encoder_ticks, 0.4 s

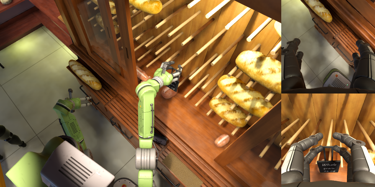R joints -35 31 67 34 119 81 -85, 730 78 473, 96 -4 -29, -4 -100 0, 21, tips 18 -19 146, 18 19 146, -18 20 147, -18 -20 147. L joints 57 -30 71 97 145 130 -150, 353 527 196, 47 36 -81, 61 -79 0, 126, tips 18 74 147, 18 -74 147, -18 -74 147, -18 74 147. Torso joints 835. Camera 125 -204 1330, 38 34 -86, 60 -80 -5
1654,2406,2814,2438,3400,2972,1079,21,18,-19,146,18,19,146,-18,20,147,-18,-20,147,2697,1704,2856,3156,3695,3525,346,126,18,74,147,18,-74,147,-18,-74,147,-18,74,147,835

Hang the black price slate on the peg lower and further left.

1666,2399,2773,2441,3428,2916,1115,21,18,-19,146,18,18,147,-18,13,145,-18,-13,145,2697,1704,2855,3157,3696,3524,346,126,18,74,147,18,-74,147,-18,-74,147,-18,74,147,835
